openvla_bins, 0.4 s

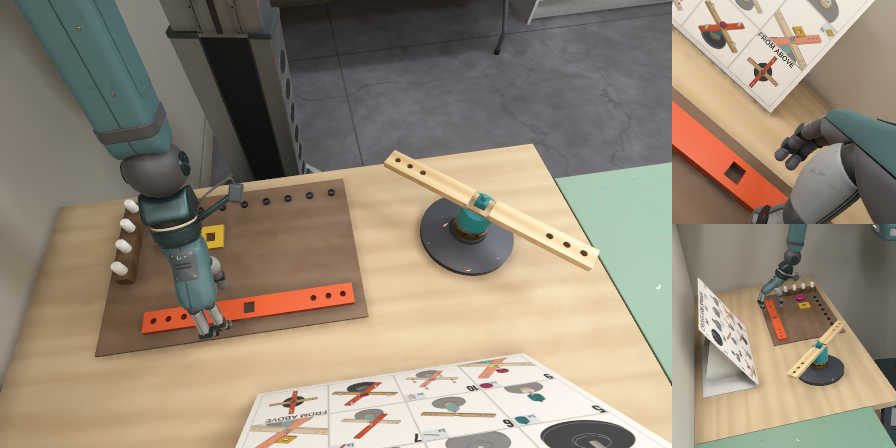R -185 128 575, 7 52 85, 14 84 -52, 52, tips 15 13 124, 24 80 125, 6 81 125. Base. Camera 605, -5 -51 -86

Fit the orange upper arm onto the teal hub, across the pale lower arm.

129 139 146 128 128 128 139 128 128 128 128 128 128 128 128 128 128 128 128
